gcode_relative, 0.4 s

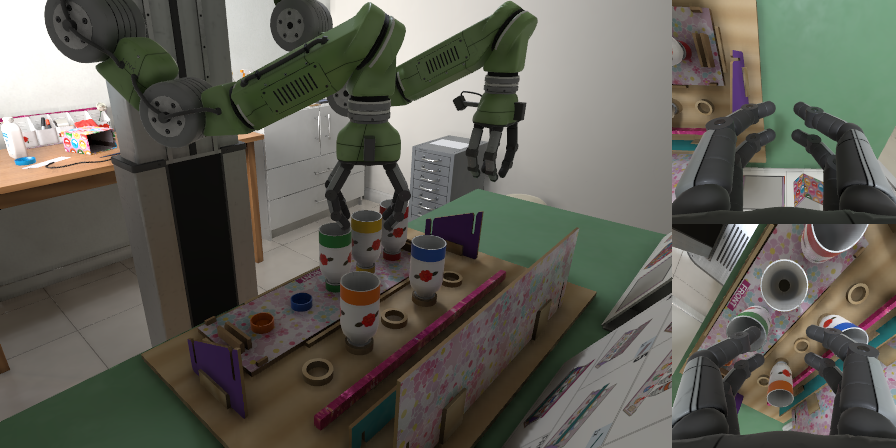R 428 13 988, 0 0 -100, 75 67 0, 50, tips 18 -33 146, 18 33 146, -18 33 146, -18 -33 146. L 467 339 999, 0 0 -100, 0 100 0, 19, tips 18 18 146, 18 -17 146, -18 -18 146, -18 17 146. Base. Camera 841 -478 1257, -64 66 -40, 72 70 -1

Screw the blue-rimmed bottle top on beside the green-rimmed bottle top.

T1 G91 G1 X37.6 Y24.0 Z-1.1 A-0.1 B0.0 C43.9 S50.1
T2 G91 G1 X0.0 Y0.0 Z0.0 A0.0 B0.0 C0.0 S19.5
